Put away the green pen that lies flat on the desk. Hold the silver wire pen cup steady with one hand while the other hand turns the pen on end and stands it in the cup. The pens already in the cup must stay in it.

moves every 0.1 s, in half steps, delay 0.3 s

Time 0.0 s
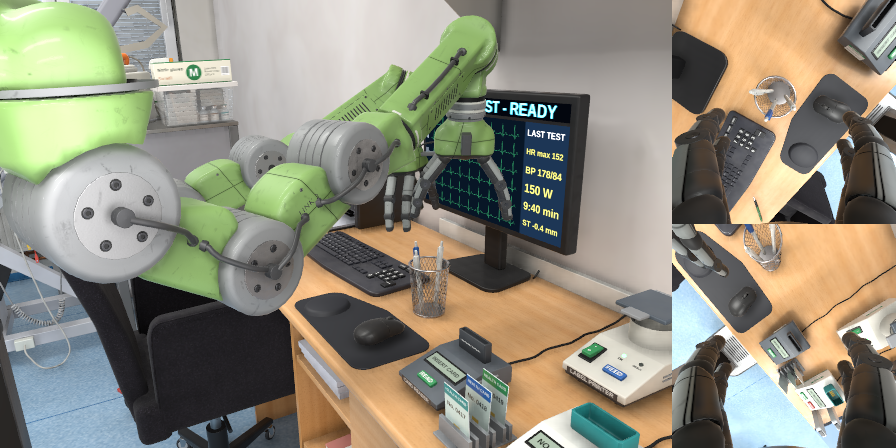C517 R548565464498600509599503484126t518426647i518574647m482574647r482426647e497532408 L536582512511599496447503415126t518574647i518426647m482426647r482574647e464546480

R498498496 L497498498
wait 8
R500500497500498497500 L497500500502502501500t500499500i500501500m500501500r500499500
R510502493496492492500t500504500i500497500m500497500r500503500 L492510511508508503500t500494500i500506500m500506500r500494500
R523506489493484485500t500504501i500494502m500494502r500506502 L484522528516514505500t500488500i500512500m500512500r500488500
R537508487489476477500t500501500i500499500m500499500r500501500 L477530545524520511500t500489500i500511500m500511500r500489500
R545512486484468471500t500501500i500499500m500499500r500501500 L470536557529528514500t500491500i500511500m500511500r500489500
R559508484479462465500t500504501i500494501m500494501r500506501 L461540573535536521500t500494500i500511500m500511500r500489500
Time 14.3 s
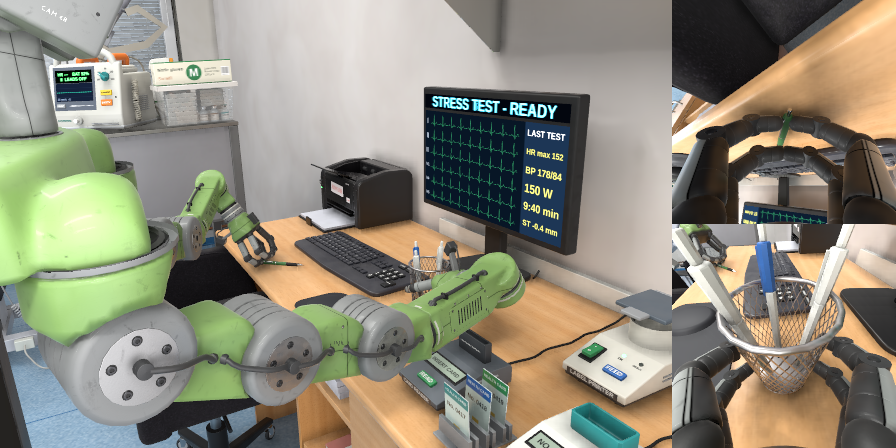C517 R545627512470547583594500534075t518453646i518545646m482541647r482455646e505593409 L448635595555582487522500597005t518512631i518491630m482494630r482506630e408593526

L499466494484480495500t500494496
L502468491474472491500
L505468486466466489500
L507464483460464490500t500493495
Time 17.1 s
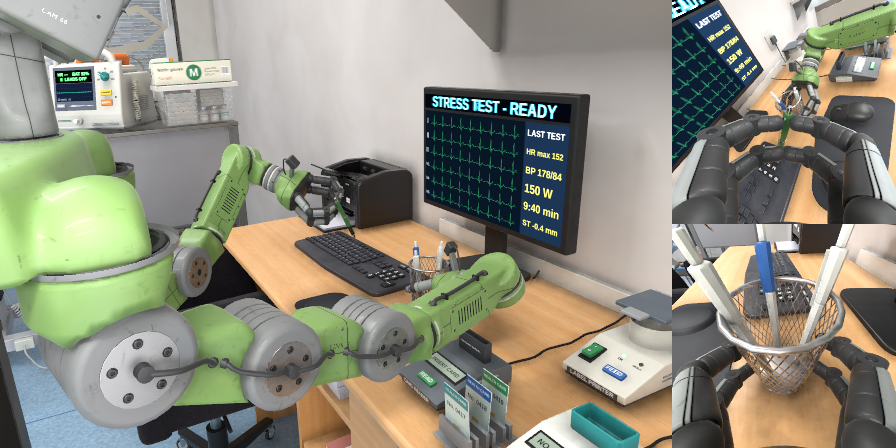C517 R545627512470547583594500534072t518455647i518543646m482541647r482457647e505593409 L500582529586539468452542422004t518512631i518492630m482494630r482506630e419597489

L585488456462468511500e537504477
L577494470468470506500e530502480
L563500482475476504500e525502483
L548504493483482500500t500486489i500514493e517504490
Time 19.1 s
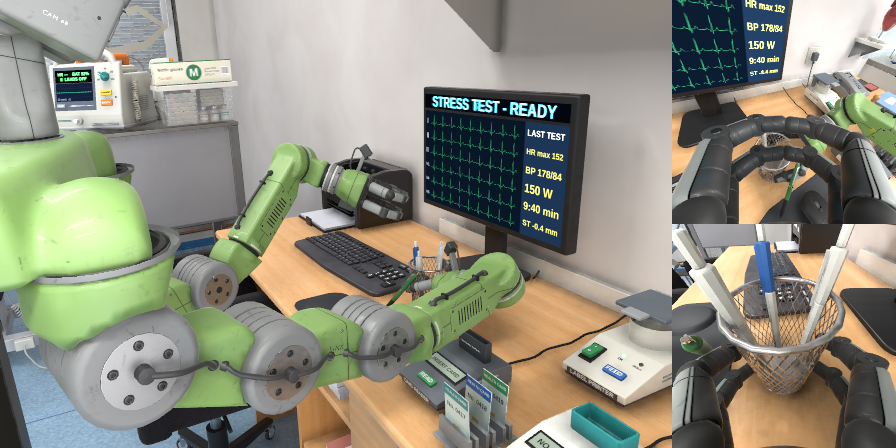C517 R545627512470547583594500534072t518455647i518543646m482541647r482457647e505593409 L533579514591538483487488402000t518506628i518495629m482494630r482506630e433601479

L464506505506508512500t500515503i500484501m500485500r500515500
L455514507508510516500t500514504i500483502m500484501r500516501e493490512
L451524509510510520500t500508501i500488502m500488502r500512502e495496514
L450536508511512523500t500502500m500495501r500505501e496498512
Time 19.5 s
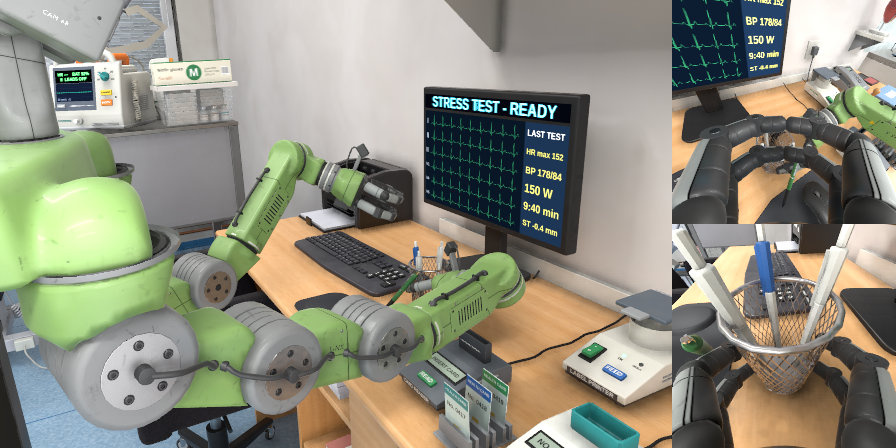C517 R545627512470547583594500534072t518455647i518543646m482541647r482457647e505593409 L529580515589543482485489402001t518511628i518493628m482493629r482507629e432600480

L450550503511514526500i500499500m500499500r500501500e495498506
L454560498513516527500t500499500e498504503
L460570493516518529500e503508500
L472576491515516531500t500499500i500501500m500501500r500499500e506506495
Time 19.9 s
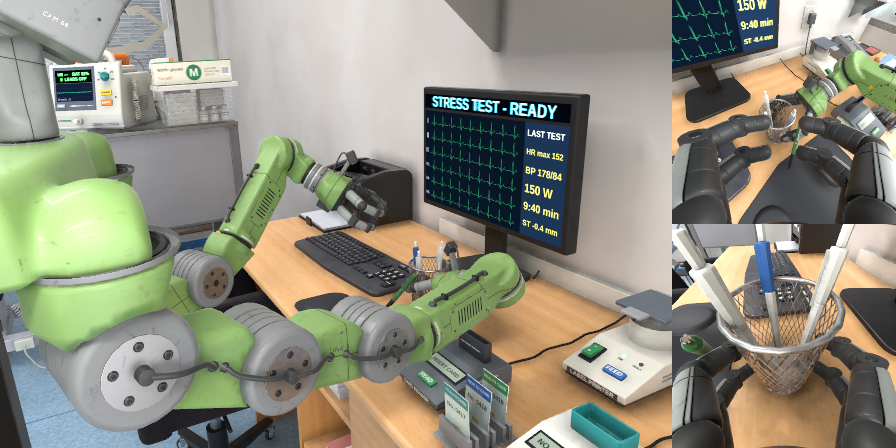C517 R545627512470547583594500534072t518455647i518543646m482541647r482457647e505593409 L518587517580556479478494403027t518521631i518479631m482479631r482521631e430599482

L485580487515516531500e512506491
L495580484513516530500e517506487
L508576479511514526500
L518570476510510520500
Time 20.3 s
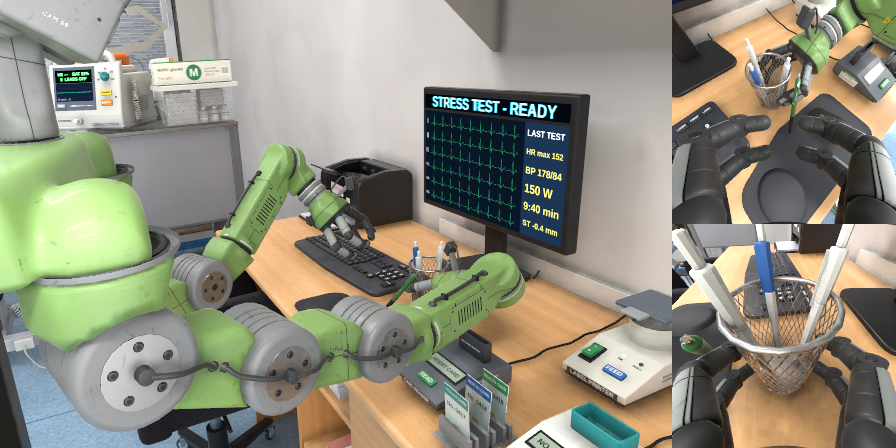C517 R545627512470547583594500534072t518455647i518543646m482541647r482457647e505593409 L510603516564574477468499405025t518520631i518479631m482480630r482521630e430600481

L527562477507506510500
L531552478
L530540480
L527528483500500500500
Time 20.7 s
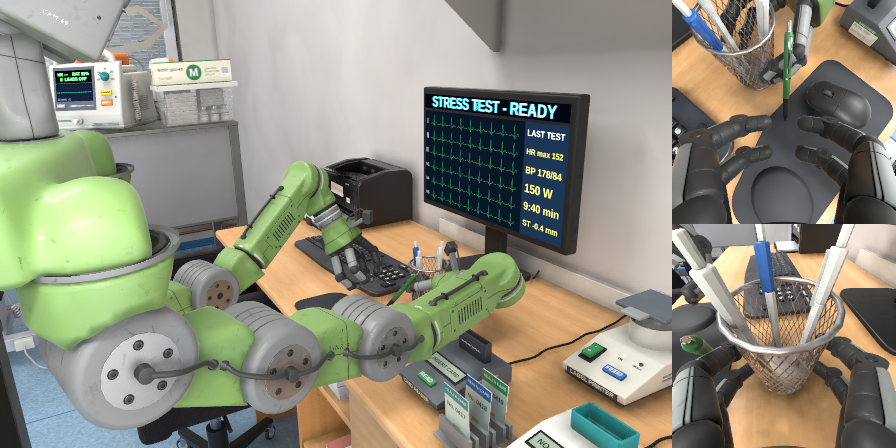C517 R545627512470547583594500534072t518455647i518543646m482541647r482457647e505593409 L513620512548585478459500409024t518520631i518480631m482480630r482520630e433603478

L522518487
L516512489
L508504493
hold
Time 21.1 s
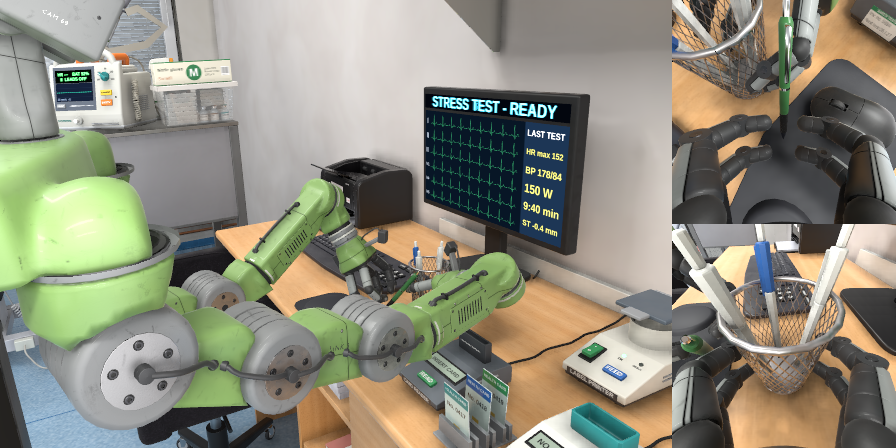C517 R545627512470547583594500534072t518455647i518543646m482541647r482457647e504593409 L519629508547585478458500409024t518520631i518480631m482480630r482520630e436608476

hold
hold
Lt500495500i500505500m500505500r500495500
hold
Li500505500m500505500r500495500
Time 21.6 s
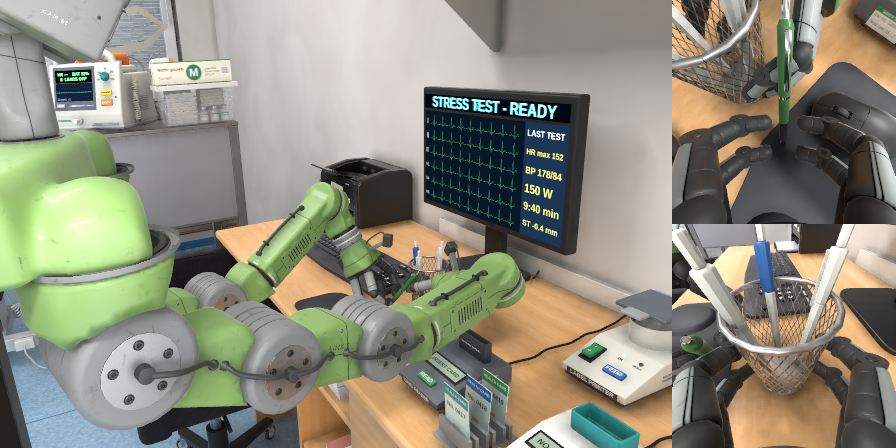C517 R545627512470547583594500534072t518455647i518543646m482541647r482457647e504593409 L521630507548585478459500409024t518520631i518480631m482480630r482520630e437609476

Lt500497500i500505500m500505500r500495500
Lt500497500i500505500m500505500r500495500
Lt500497500i500505500m500505500r500495500
Lt500496500i500505500m500505500r500495500
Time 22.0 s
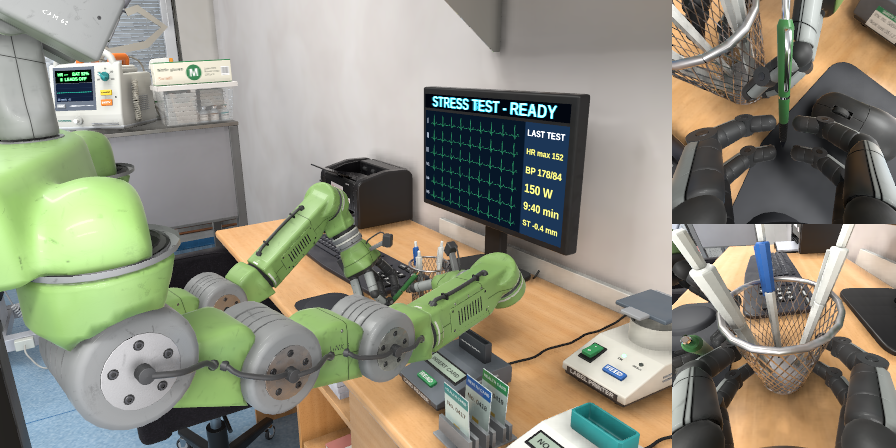C517 R545627512470547583594500534072t518455647i518543646m482541647r482457647e505593409 L521630507548585478459500409015t518515631i518485631m482485631r482515631e437609476

Lt500496500i500505500m500505500r500495500
Lt500499500i500502500m500505500r500495500
Lt500499499i500504498m500502499r500498499
Lt500494495i500510493m500508494r500492494
